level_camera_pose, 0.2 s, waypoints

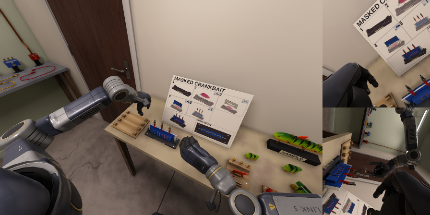R 115 438 274, 8 30 95, -95 -27 17, 12, tips 15 28 124, 15 66 125, 6 43 74, -10 40 66, -22 39 60. L -85 434 456, 0 100 7, -50 6 -86, 24, tips 15 -20 124, 15 -74 126, 7 -44 74, -10 -40 66, -21 -39 60. Base. Camera 613, 0 67 74, 100 0 0
R529609319508530595405473517012t500500500i500500500m500500500r500500500l500500500 L479609364500600507450506414024t500500500i500500500m500500500r500500500l500500500 B500500500

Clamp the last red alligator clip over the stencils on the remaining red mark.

done
